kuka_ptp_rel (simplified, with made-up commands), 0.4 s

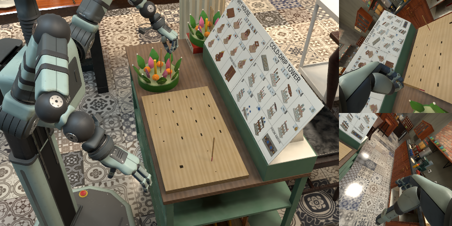R joints 155 -19 -61 118 -61 -15 -7, 443 -330 439, 0 0 -100, 100 0 0, 81, tips 13 -10 103, 18 89 104, 3 90 105, -11 90 102. L joints 155 31 -65 116 -48 -8 -58, 345 497 265, 2 0 -100, -99 11 -2, 0, tips 13 -33 104, 20 -43 105, 6 -43 105, -8 -34 54. Torso joints 791. Base. Camera 695 -876 1214, -19 71 -68, 97 24 -2

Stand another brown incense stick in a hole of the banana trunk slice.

R: PTP_REL {A1 -0.03, A2 -0.06, A3 0.02, A4 0.12, A5 0.02, A6 0.10, A7 -0.05}
L: PTP_REL {A1 -1.00, A2 9.47, A3 -12.66, A4 -13.10, A5 -10.71, A6 -4.87, A7 2.05}
